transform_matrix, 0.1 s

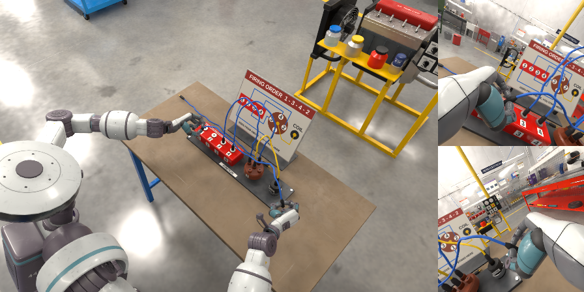R 794 -345 163, 58 65 -49, 78 -62 10, 1, tips 23 43 132, 27 71 135, 9 56 78. L 810 205 150, 48 -72 -50, -85 -52 -7, 0, tips 24 -45 132, 27 -73 135, 9 -56 78. Base. Camera 173 -640 1369, 41 46 -79, 75 -66 0
right matrix: 0.237 0.781 0.578 0.794 0.439 -0.616 0.654 -0.345 0.867 0.099 -0.489 0.163; gripper: 0.001; thumb: 0.023 0.043 0.132; index: 0.027 0.071 0.135; middle: 0.009 0.056 0.078
left matrix: 0.209 -0.851 0.483 0.810 -0.462 -0.521 -0.718 0.205 0.862 -0.073 -0.502 0.150; gripper: 0.000; thumb: 0.024 -0.045 0.132; index: 0.027 -0.073 0.135; middle: 0.009 -0.056 0.078
base: 0.000 0.000 0.000

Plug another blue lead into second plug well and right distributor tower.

right matrix: 0.217 0.726 0.653 0.801 0.288 -0.686 0.668 -0.305 0.933 0.043 -0.357 0.158; gripper: 0.000; thumb: 0.027 0.058 0.125; index: 0.030 0.057 0.127; middle: 0.009 0.055 0.079
left matrix: 0.181 -0.814 0.553 0.829 -0.307 -0.581 -0.754 0.214 0.934 -0.033 -0.355 0.147; thumb: 0.027 -0.059 0.126; index: 0.030 -0.059 0.127; middle: 0.009 -0.055 0.079
